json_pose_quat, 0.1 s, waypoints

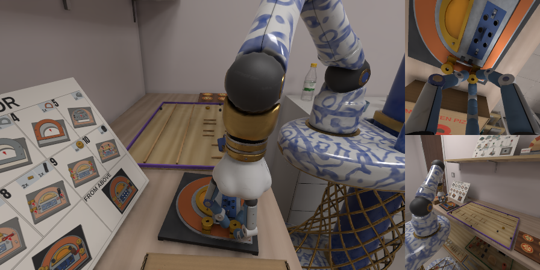R 407 391 44, 2 -1 -100, -98 21 -3, 17, tips 0 -16 145, 15 7 145, -14 8 145. Base. Camera 451 669 348, 5 -90 -42, -100 -6 1
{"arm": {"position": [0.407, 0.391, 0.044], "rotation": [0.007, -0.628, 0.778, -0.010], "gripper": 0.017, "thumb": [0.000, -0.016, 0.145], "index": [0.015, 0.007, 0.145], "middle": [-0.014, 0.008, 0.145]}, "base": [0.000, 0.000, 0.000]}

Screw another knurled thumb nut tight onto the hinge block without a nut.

{"arm": {"position": [0.405, 0.391, 0.044], "rotation": [0.010, -0.294, 0.956, -0.007], "gripper": 0.002, "thumb": [0.000, -0.009, 0.142], "index": [0.005, 0.003, 0.140], "middle": [-0.005, 0.002, 0.139]}, "base": [0.000, -0.001, 0.000]}
